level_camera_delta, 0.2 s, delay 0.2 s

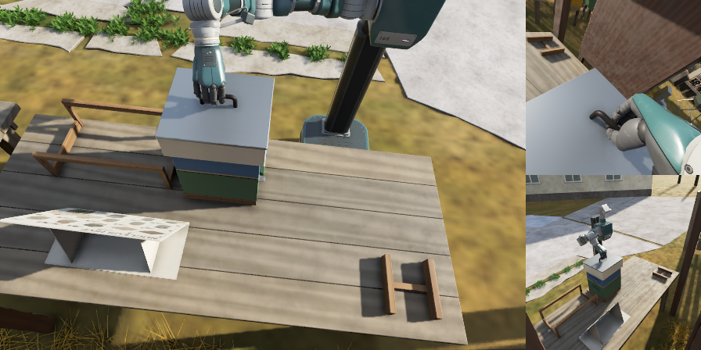R -83 637 594, 1 100 1, 12 0 -99, 0, tips 14 40 123, 21 53 125, 3 48 123, -12 49 120, -29 49 109. Base. Camera 1052, 4 87 49, 100 -5 0

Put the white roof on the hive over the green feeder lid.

R500500500500500500504t500494500i500506500m499506501r500506500l499506500 B500500500
